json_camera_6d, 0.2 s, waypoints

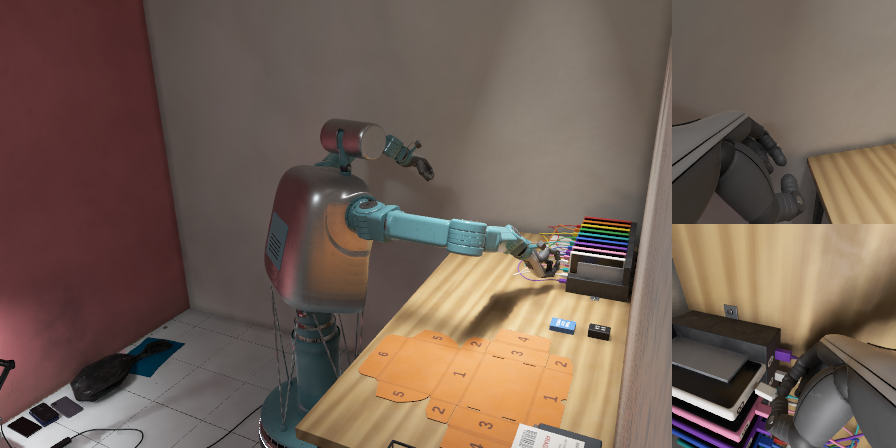R 700 115 1711, 92 -17 35, 5 94 34, 0, tips 18 35 106, 20 50 108, 7 44 74. L 364 -167 2055, 62 78 7, -33 34 -88, 6, tips 18 -32 107, 18 -62 108, 6 -43 74. Base. Camera 804, -5 -94 -34
{"right": {"position": [0.700, 0.115, 1.711], "rotation": [0.388, 0.293, -0.874, 0.048, 0.940, 0.337], "gripper": 0.000, "thumb": [0.018, 0.035, 0.106], "index": [0.020, 0.050, 0.108], "middle": [0.007, 0.044, 0.074]}, "left": {"position": [0.364, -0.167, 2.055], "rotation": [0.711, -0.523, -0.470, -0.333, 0.338, -0.880], "gripper": 0.006, "thumb": [0.018, -0.032, 0.107], "index": [0.018, -0.062, 0.108], "middle": [0.006, -0.043, 0.074]}, "base": [0.000, 0.000, 0.000]}

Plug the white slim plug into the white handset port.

{"right": {"position": [0.700, 0.116, 1.710], "rotation": [0.387, 0.293, -0.874, 0.048, 0.940, 0.336], "gripper": 0.001, "thumb": [0.019, 0.051, 0.098], "index": [0.022, 0.039, 0.100], "middle": [0.007, 0.044, 0.071]}, "left": {"position": [0.364, -0.167, 2.054], "rotation": [0.711, -0.523, -0.470, -0.333, 0.338, -0.880], "gripper": 0.005, "thumb": [0.018, -0.032, 0.106], "index": [0.018, -0.062, 0.108], "middle": [0.006, -0.044, 0.075]}, "base": [0.000, 0.000, 0.000]}
